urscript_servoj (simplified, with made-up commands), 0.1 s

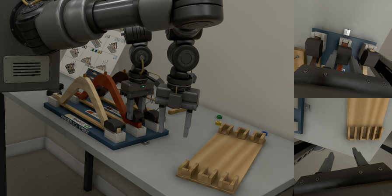R joints 120 54 -126 130 -71 6 -66, 401 -360 963, 0 0 -100, 74 -67 0, 58. L joints 104 -16 -115 93 -61 12 -56, 421 -84 903, 0 0 -100, -97 -25 0, 37. Torso joints 733. Base. Camera -139 -1176 1359, 46 84 -30, 89 -45 9
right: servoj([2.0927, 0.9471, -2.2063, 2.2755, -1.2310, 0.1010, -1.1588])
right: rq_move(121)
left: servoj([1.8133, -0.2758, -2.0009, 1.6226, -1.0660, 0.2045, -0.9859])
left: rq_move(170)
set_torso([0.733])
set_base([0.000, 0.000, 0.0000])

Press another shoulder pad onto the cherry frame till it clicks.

right: servoj([2.0911, 0.9466, -2.2067, 2.2736, -1.2303, 0.1003, -1.1602])
left: servoj([1.8075, -0.2773, -2.0041, 1.6166, -1.0661, 0.2032, -0.9818])
left: rq_move(252)
